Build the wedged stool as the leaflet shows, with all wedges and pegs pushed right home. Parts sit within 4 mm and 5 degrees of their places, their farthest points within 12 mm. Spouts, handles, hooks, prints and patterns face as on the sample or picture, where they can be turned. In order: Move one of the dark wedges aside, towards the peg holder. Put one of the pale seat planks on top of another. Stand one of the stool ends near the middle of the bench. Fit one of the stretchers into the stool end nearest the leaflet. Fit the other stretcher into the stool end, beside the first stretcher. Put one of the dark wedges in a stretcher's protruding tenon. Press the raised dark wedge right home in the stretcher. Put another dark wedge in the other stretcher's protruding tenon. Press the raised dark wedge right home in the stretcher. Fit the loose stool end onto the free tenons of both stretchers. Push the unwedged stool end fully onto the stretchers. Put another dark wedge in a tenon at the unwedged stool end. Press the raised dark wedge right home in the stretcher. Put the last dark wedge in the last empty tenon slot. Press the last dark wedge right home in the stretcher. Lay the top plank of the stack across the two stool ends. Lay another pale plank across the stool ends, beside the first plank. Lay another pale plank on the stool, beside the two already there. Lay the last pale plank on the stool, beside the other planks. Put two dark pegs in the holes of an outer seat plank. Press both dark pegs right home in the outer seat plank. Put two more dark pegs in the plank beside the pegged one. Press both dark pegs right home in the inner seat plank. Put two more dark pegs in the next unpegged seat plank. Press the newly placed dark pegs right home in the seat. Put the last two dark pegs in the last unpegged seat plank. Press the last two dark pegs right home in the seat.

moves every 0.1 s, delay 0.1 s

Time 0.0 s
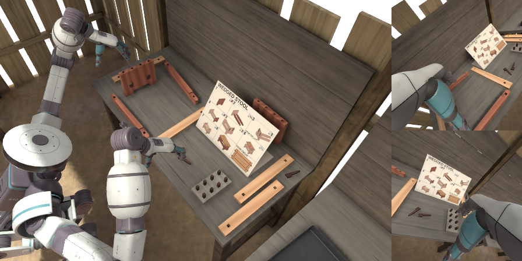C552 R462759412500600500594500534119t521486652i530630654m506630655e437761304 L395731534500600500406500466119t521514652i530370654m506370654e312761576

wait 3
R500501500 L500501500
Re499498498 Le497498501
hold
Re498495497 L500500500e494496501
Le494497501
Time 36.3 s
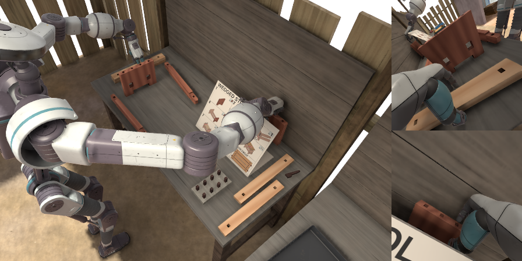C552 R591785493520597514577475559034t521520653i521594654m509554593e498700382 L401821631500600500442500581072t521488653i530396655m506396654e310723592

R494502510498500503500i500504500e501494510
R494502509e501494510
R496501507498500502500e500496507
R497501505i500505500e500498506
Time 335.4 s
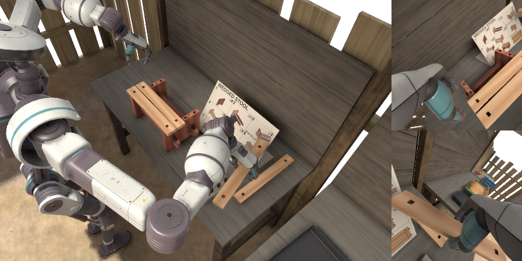C552 R544775412501600500581499441046t521523653i530590655m506591654e476700323 L421745549485598490411482457055t521480653i530404655m506405654e301682595

R469497546500488501500
R469498545500487501500
R469496546500487500500
R469496546500488500500e515500526
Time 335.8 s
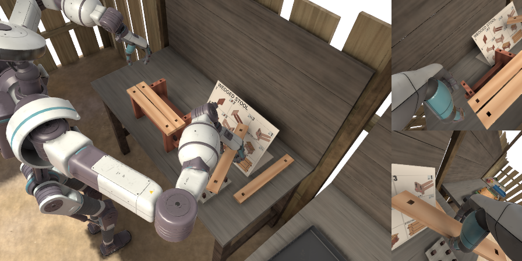C552 R530774431500600499591499457046t521523653i530590655m506591654e481701331 L421745550485598490411482457055t521480653i530404655m506405654e301681595

R470497546501488501500e514500526
R470496546501487501500e514499528
R469496545500487500500
R469497545500487500500
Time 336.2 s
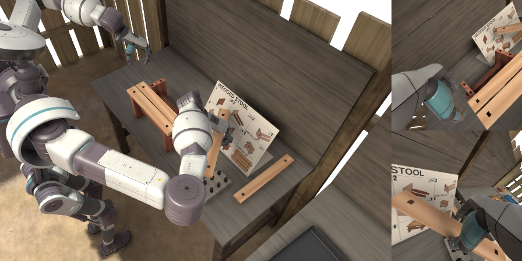C552 R517773451500600500597499475046t521523653i530590655m506591654e487701342 L421745550485598490411482457055t521480653i530404655m506405654e301681595

R470496545500487501500
R469497545500487501500e512500534
R468497545501486500500e511499535
R468496545501485500500e510499534
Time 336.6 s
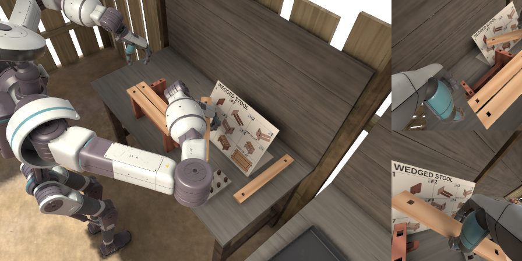C552 R504772470500600499600499494046t521523653i530590655m506591654e492703357 L421745550485598490411482457055t521480653i530404655m506405654e301681595

R468498543500484501500e509502534
R468496544500483500500e508500534
R467497544501483500500e506500536
R467497544501483501500e505500536
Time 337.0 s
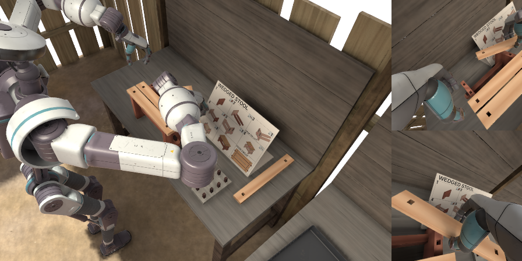C552 R490771489501600499598499519046t521523653i530590655m506591654e496703373 L421745550485598490411482457055t521480653i530404655m506405654e301681595

R468498543500482501500e504500536
R468498543500482500500e503501537
R467497544501483500500e501500538
R469498541501484500500e500500536
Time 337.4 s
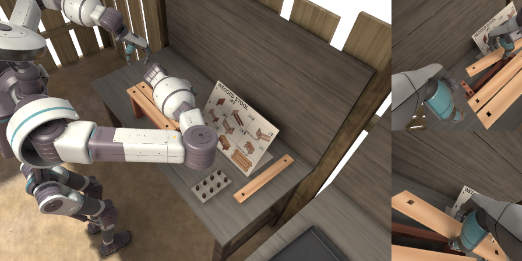C552 R476770508501600499590500543046t521523653i530590655m506591654e498703390 L421745550485598490411482457055t521480653i530404655m506405654e301682595

R473501537501485500500e499501532
R478505529501488501500e498504525
R485507520501492501500
R492508511501496500500 L500499499
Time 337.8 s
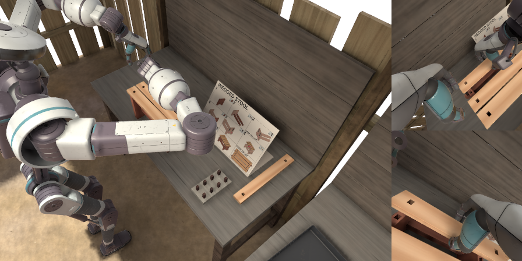C552 R465771523500600499580500560046t522523653i530590655m506591654e497703404 L421745550485598490411482457055t521480653i530404655m506405654e301682595

R497508503
R500504500
Rt503522496i499485497m500494499
hold
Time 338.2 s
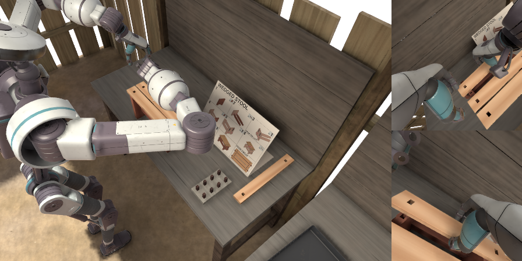C552 R464774525500600500578500562046t522523653i530590655m506591654e497705407 L421745549485598490411482457055t521480653i530404655m506405654e301681595

hold
R499501500
R499504499
R499507499501500500500
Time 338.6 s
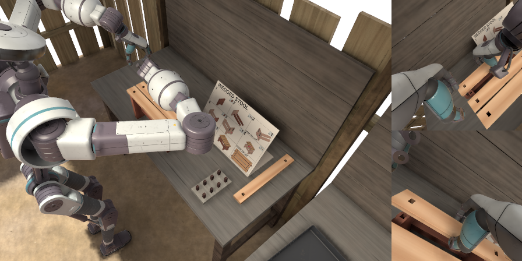C552 R463775525500600500578500562046t522524653i530590655m506591655e497706407 L421745550485598490411482457055t521480653i530404655m506405654e301681595

R500510499
R499511498
R499510499
R500506500e500501501
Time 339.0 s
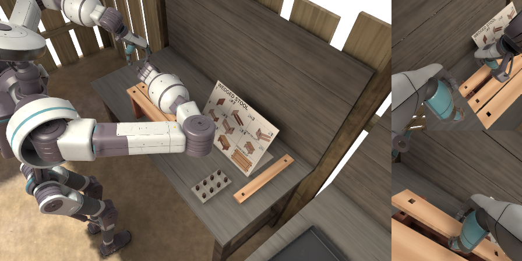C552 R463779524500600501578499562046t522524653i530590655m506591655e497709406 L421745549485598490411482457055t521480653i530404655m506405654e301681595

R500504500500501500500t501517497i499488498m501495499e500499501
R501502501t500506499i500496499m500498499
Rt500499500i501500500m500501500
R501501501i500501500
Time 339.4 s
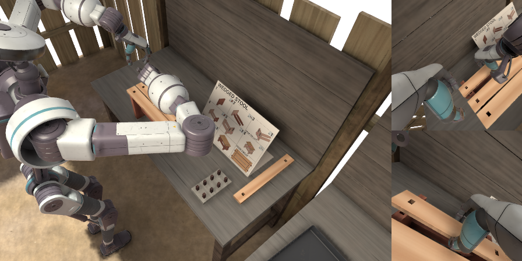C552 R463780524501600501579499561048t522523653i530591655m506591654e497709406 L420745549485598490411482457055t521480653i530404655m506405654e301681595

Ri500501500m500501500
Rt501500500i500501500m500501500
Rt501498500i500503500m500503500
Rt500497500i500504500m500503500
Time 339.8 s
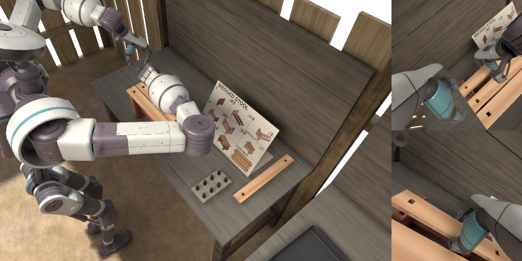C552 R464780525500600501579499561051t522521653i530593655m506593655e497709407 L421745549485598490411482457055t521480653i530404655m506405654e301681595

Rt500497500i500502500
R501500501499500502500t499500500i500501500
R502499501497500504500
R503497503494499507500
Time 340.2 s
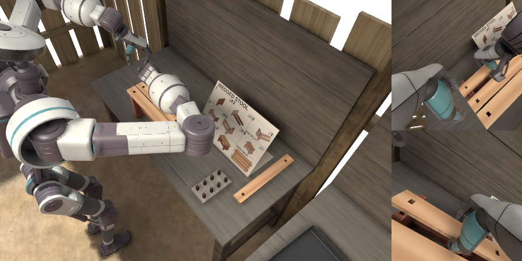C552 R464780525498600500579501561056t522519653i530595655m506596655e497709407 L421745549485598490411482457055t521480653i530404655m506405654e301681595

R504496504492499510500t500501500
R504495505490500512500
R504496504490500512500e499491511
R502496503491499511500
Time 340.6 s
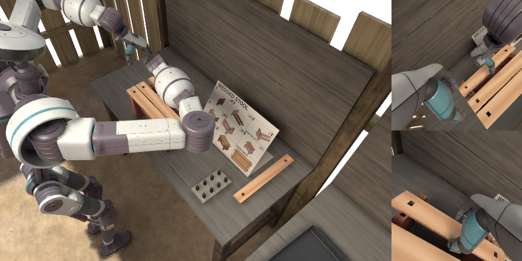C552 R464779526484598487577521560055t522520653i530595655m506596655e496707409 L421745549485598490411482457055t521480653i530404655m506405654e301681595

R499497501493499508500
R496499498496500505500
R495499495
R493499493
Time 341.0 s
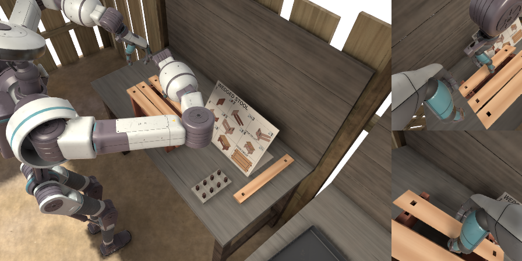C552 R463778525474594479574534559056t522520653i530596655m506596655e496705412 L421745550485598490411482457055t521480653i530404655m506405654e301681595

R492500493
R492500494
R493500495
R495500496i500499499
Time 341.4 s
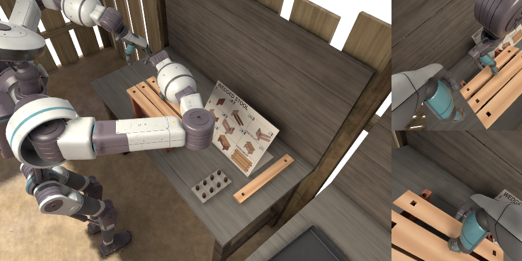C552 R460778523474594479574533559056t522520653i530596655m506596655e496705411 L421745549485598490411482457055t521480653i530404655m506405654e301681595

R496500497m500499500
hold
Ri500499500
hold
